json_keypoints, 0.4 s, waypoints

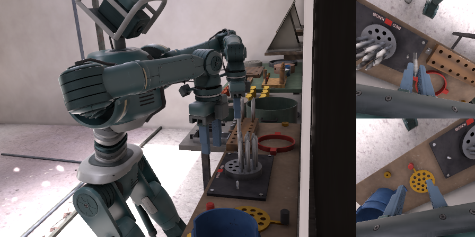R 374 -232 200, 1 0 -100, 30 95 0, 44. L 377 125 169, -1 1 -100, -25 97 2, 11. Base. Camera 585 -1039 540, -33 90 -30, 94 32 -8
{"right": {"points": [372.7, -232.1, 319.7, 364.3, -262.6, 199.6, 383.2, -201.7, 199.8]}, "left": {"points": [377.4, 123.5, 289.3, 372.8, 140.2, 169.6, 380.7, 110.3, 169.1]}, "base": [0.0, 0.0, 0.000]}

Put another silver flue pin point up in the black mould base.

{"right": {"points": [372.6, -232.4, 319.6, 364.1, -262.8, 199.5, 383.1, -201.9, 199.7]}, "left": {"points": [375.3, 21.6, 285.1, 372.4, 32.1, 165.1, 377.5, 12.8, 165.0]}}
